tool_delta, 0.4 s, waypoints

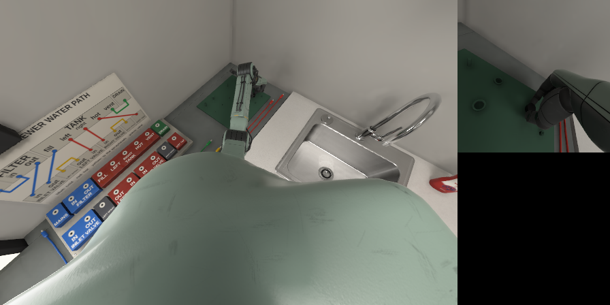R 153 708 711, 0 100 0, 71 0 70, 7, tips 20 39 148, 21 78 150, 8 53 77, -13 50 69. Base. Camera 1639, 0 91 41, 100 0 0

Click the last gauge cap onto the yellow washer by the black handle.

R500490492500500499493t501510497i502490497m500500499r500500499 B500500500
